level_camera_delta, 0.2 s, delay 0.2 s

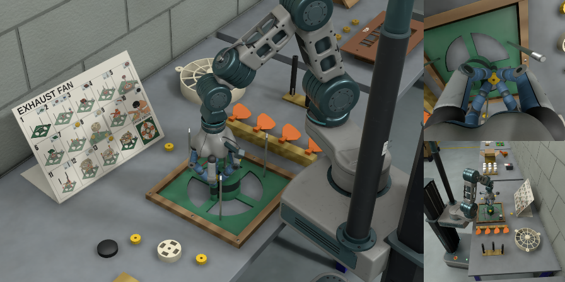R 0 1135 1274, 0 100 0, -100 0 8, 19, tips 0 -20 156, 18 0 157, 0 18 157, -20 0 157. Base. Camera 2024, 0 63 78, 100 0 0

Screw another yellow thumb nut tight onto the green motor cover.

R501499500500488500509t500495501i505500500m500505500r495500500 B500500500
